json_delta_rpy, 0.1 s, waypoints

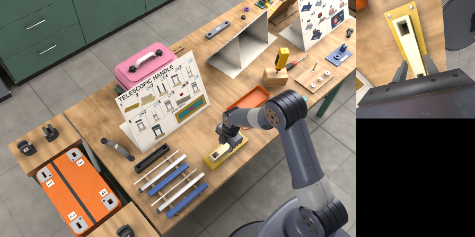R 513 -67 884, 0 2 -100, -100 0 0, 46. Base. Camera 109 549 2189, 42 -35 -84, -65 -76 0

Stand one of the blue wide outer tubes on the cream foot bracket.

{"arm": {"position": {"x": -12.1, "y": 58.1, "z": 29.1}, "rotation": {"roll": 8.4, "pitch": 0.2, "yaw": 0.0}}, "base": {"forward": -0.7, "left": 0.2, "turn_left": 0.0}}
